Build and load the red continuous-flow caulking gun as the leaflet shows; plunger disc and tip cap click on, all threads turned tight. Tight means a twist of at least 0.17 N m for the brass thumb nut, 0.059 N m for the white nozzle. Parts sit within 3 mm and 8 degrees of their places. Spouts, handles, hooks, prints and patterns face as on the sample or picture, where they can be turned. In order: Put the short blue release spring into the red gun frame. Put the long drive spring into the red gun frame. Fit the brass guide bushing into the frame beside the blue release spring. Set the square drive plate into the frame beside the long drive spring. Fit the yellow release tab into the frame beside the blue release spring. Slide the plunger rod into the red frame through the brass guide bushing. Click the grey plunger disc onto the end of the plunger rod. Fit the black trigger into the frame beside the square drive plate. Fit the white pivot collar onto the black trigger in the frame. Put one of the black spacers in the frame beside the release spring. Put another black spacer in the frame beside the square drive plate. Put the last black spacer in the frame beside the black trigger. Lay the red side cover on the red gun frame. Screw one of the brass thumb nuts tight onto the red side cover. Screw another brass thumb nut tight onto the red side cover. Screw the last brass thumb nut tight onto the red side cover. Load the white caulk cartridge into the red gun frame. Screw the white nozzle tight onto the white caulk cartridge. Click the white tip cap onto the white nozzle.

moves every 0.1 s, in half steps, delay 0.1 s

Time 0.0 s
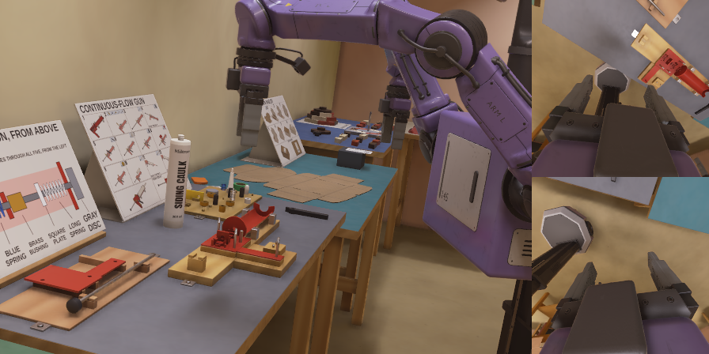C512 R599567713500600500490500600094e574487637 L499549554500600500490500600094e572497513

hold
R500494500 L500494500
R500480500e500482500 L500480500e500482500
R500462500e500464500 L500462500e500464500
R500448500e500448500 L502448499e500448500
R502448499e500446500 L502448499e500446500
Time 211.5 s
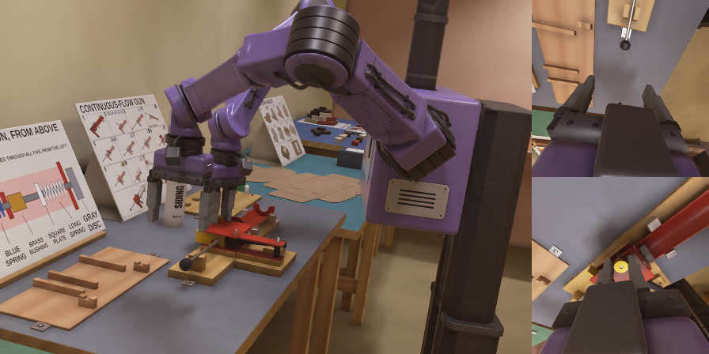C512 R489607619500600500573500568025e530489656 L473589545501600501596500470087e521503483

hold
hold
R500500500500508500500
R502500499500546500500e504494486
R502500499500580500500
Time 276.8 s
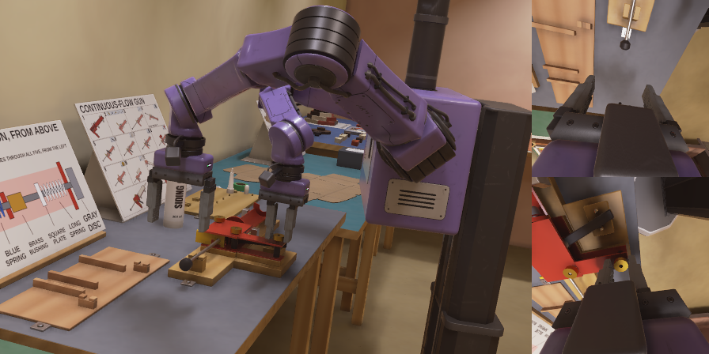C512 R522606594500600500598500478029e516531675 L473589545501600501596500470087e521503483

R500500500500372500500 Le500504497
R500500500500410500500
R500502500500452500500
hold
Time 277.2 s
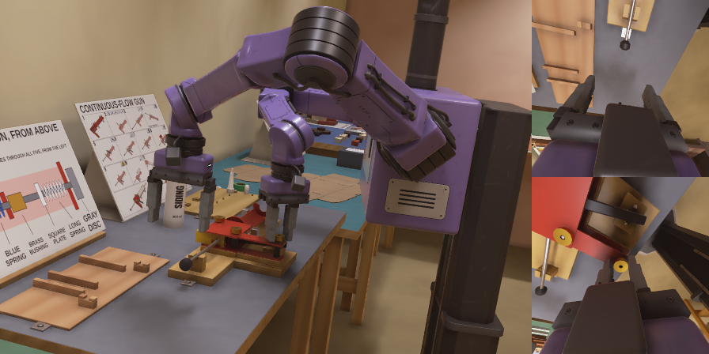C512 R522606594500600500590500543029e516538677 L473590545501600501596500470087e521504483

R500500500500496500490
hold
hold
hold
R500500500500502500495
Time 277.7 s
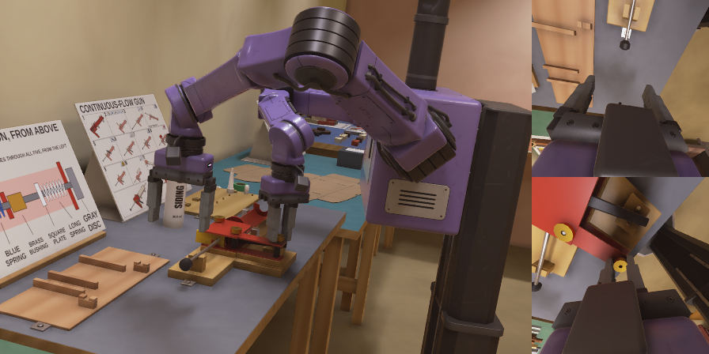C512 R522606594500600500588500547024e517539677 L473589545501600501596500470087e521504483

hold
hold
hold
R500500500500544500500
R500500500500588500500e499472498
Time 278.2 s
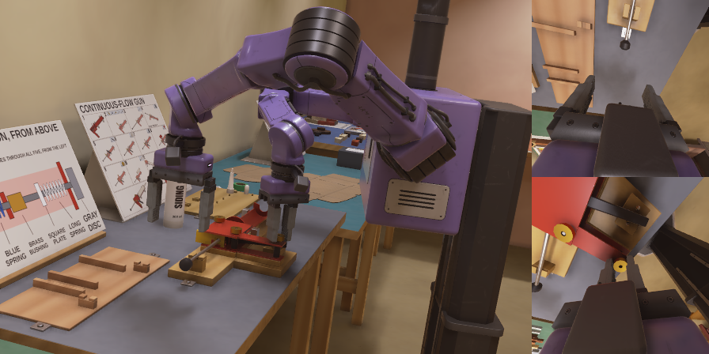C512 R522606594500600500589500546024e517539677 L473589545501600501596500470087e521504483

R500500500500624500500
R500500500500632500500e499460493
R500500500500634500500
R500500500500636500500e501460489
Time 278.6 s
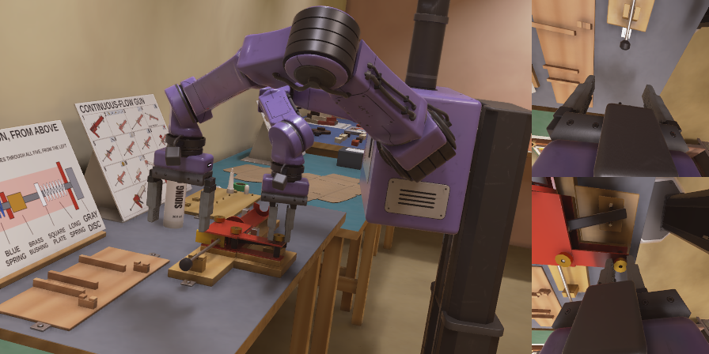C512 R522606594500600500599500488024e516533676 L473589545501600501596500470087e521504483

R500500500500636500500
R500500500500636500500e503458487
R500500500502636499500e502460483
R500500500502636499500
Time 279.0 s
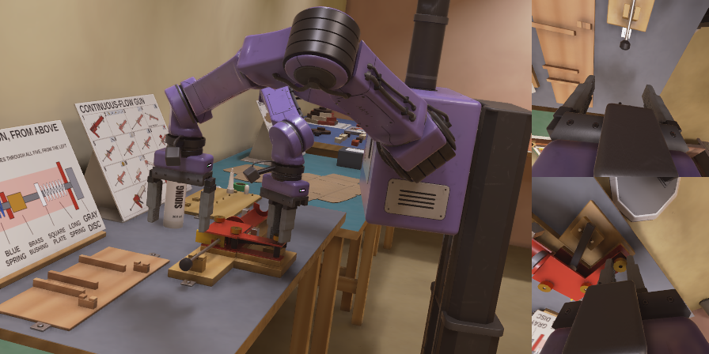C512 R522606594500600499561500421024e517525674 L473589545501600501596500470087e521504483

R500500500502634499500e504454483
R500500500500634500500e507452481
R500500500500634500500e508458478
R500500500500636500500
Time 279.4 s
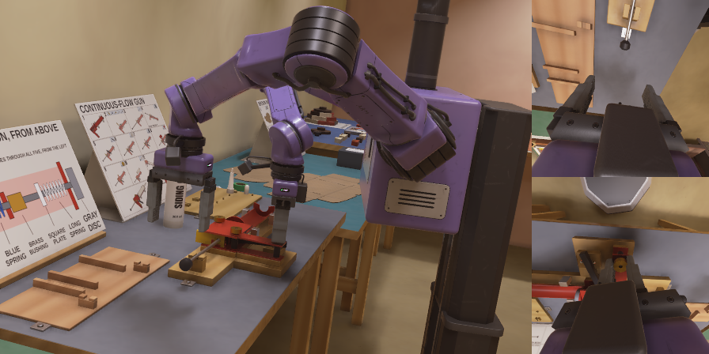C512 R522606594500600499486499401024e517518671 L473589545501600501596500470087e521504483

R500500500502636499500e510452474
R502500499502636499500
R502500499502636499500e514452470
R502500499500636500500
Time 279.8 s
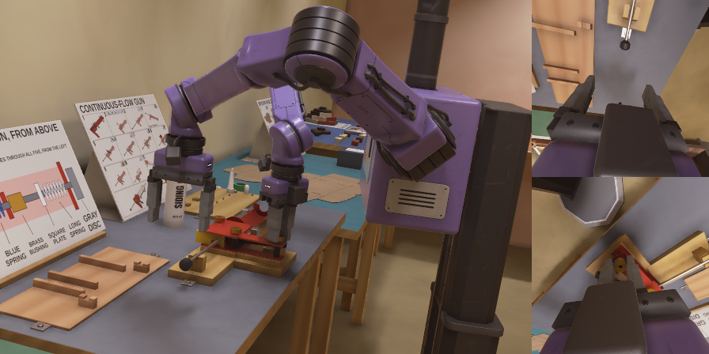C512 R522606594500600500419500442024e519509667 L473589545501600501596500470087e521504483

R500500500500634500500e517454468
R499500498500634500500
R499500498500634500500e522452461
R499500498500636500500
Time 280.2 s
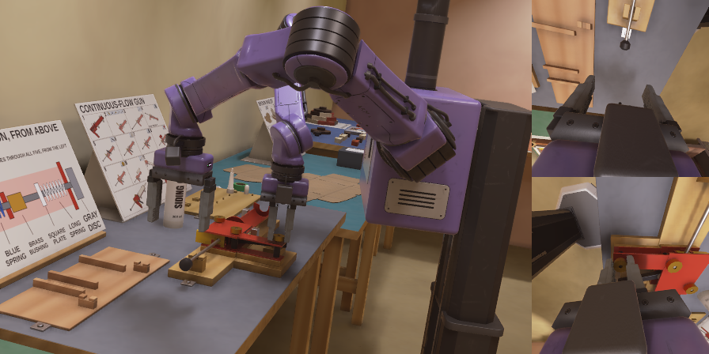C512 R522606594500600499402500518024e522501661 L473589545501600501596500470087e521504483

R499500498500636500500e530450454
R499500498500636500500
R499500498500634500500e535452448
R499500498500634500500
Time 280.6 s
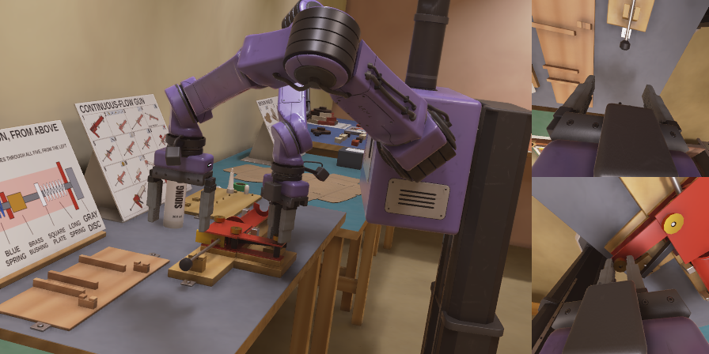C512 R522606594500600499444500583024e527492653 L473589545501600501596500470087e521504483

R499500498500636500500
R499500498500636500500e545460439
R500500500500636500500
R500500500500634500500
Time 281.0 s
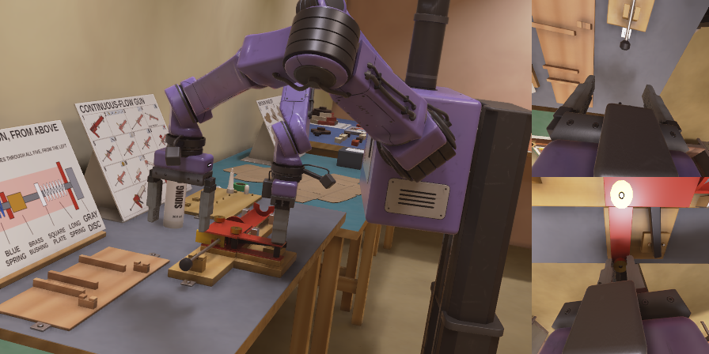C512 R522606594500600499521500598024e534484643 L473589545501600501596500470087e521504483

R500500500500634500500e545474442
R500500500502634499500
R500500500502634499500
R500500500502628499500
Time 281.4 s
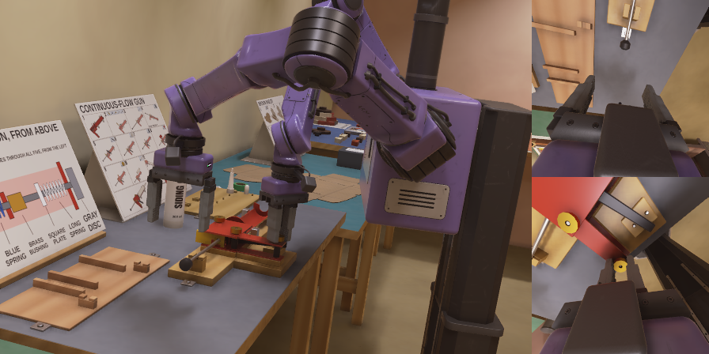C512 R522606594500600499585500553024e542480633 L473589545501600501596500470087e521504483

R500500500501590502500
R500500500501548502500
hold
hold
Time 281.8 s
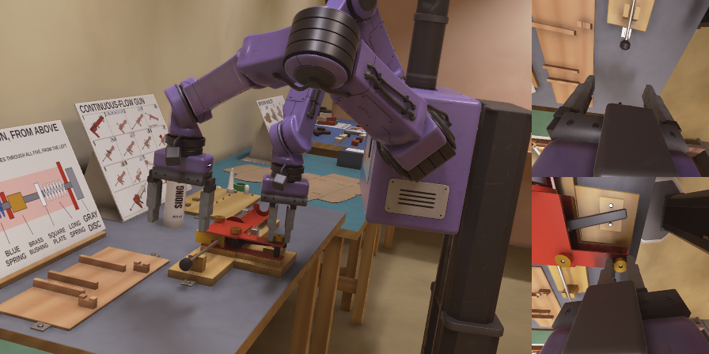C512 R522606594500600500600500497024e547478626 L473589545501600501596500470087e521504483

hold
R500500500500498500510
R500500500500498500505e495500507
hold
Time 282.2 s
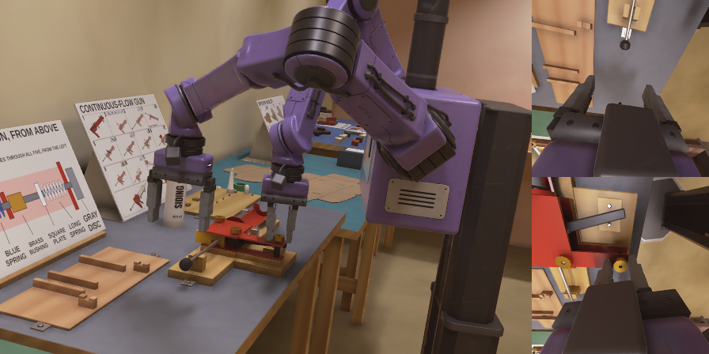C512 R522606594500600500600500496034e548478626 L473589545501600501596500470087e521504483

hold
R500500500500494500500
R500500500500456500500
R500500500500412500500
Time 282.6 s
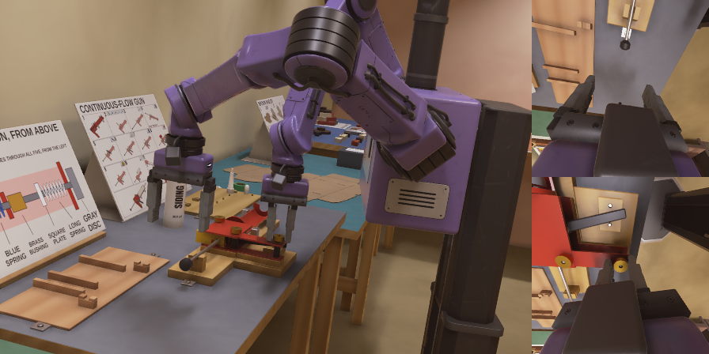C512 R522606594500600500600500498029e547478627 L473589545501600501596500470087e521504483

R500500500500380500500e463512546
R500500500500368500500
R500500500498366501500e453520560
R500498500498366501500
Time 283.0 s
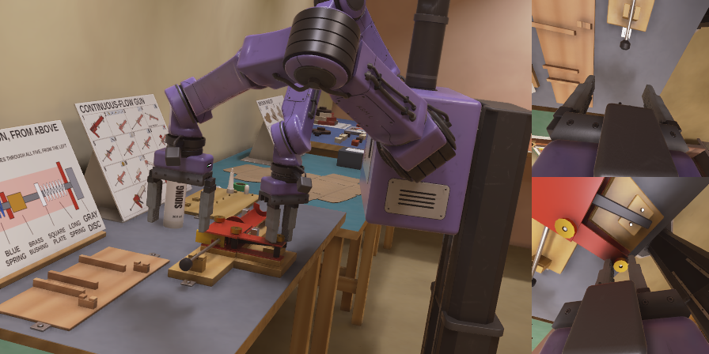C512 R522606594500600500579500561029e542480633 L473589545501600501596500470087e521504483

R500500500500366500500
R500500500500366500500e453536562
R500500500500366500500
R498500501500366500500e456546565
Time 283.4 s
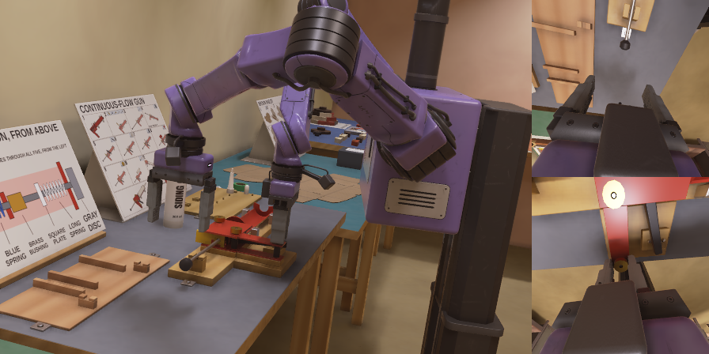C512 R522606594500600500511500599029e534484643 L473589545501600501596500470087e521504483

R498500501500366500500
R500500500500366500500e461552556
R500500500500366500500
R502500499498366501500e468554550
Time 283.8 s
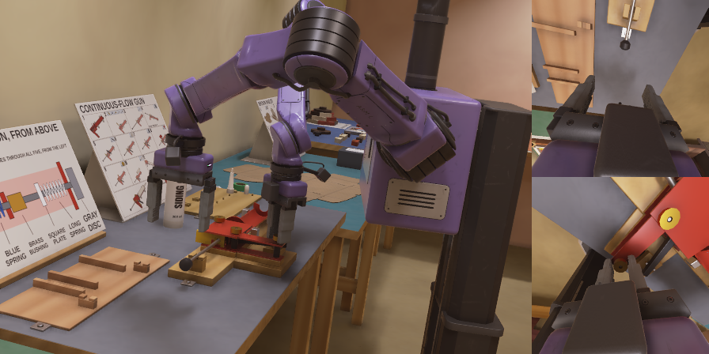C512 R522606594500600500436500577029e527492654 L473589545501600501596500470087e521504483

R500500500498366501500
R501500502500364500500e475554542
R501500502501364502500
R500500500501366502500e480554535
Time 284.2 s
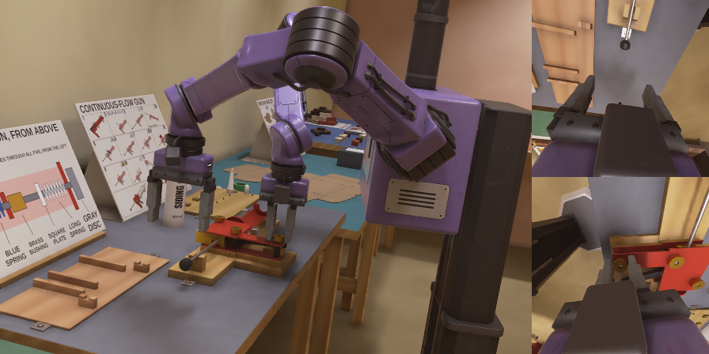C512 R522606594500600500400500508029e522501662 L473589545501600501596500470087e521504483

R500500500500366500500
R500500500500366500500
R500500500500364500500e488550526
R500500500500364500500
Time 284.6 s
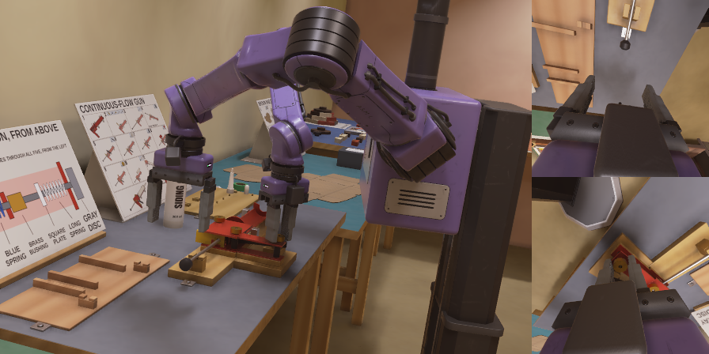C512 R522606594500600500425500434029e519510667 L473589545501600501596500470087e521504483

R500500500500364500500e489552525
R500500500498366501500
R500500500498366501500e494548521
R500500500500366500500
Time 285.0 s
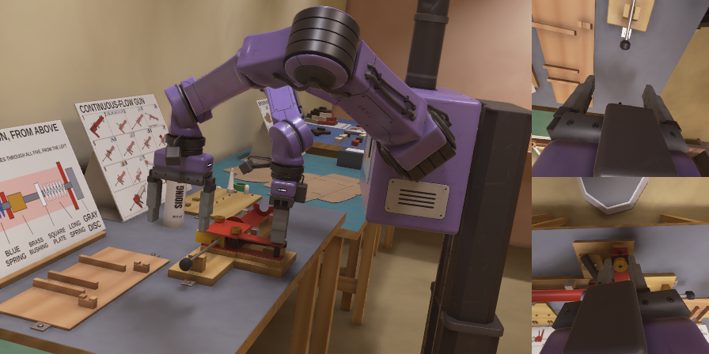C512 R522606594500600500495500400029e517519671 L473589545501600501596500470087e521504483

R500500500500364500500e496548517
R500500500500364500500
R500500500500364500500e498548517
R500500500500366500500
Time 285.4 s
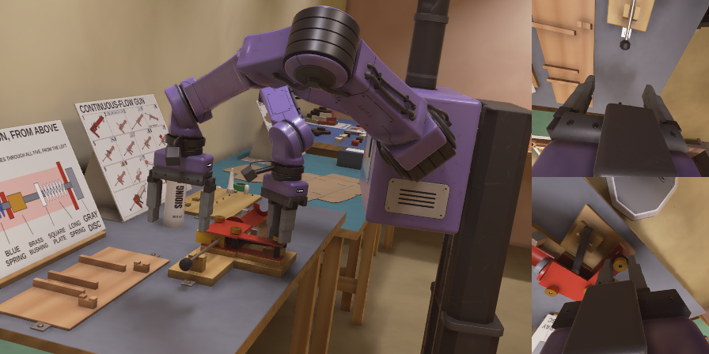C512 R522606594500600500568500427029e516526674 L473589545501600501596500470087e521503483

R500500500500366500500e499544508
R502500499500366500500
R501502502500364500500e502546512
R500502500498372501500
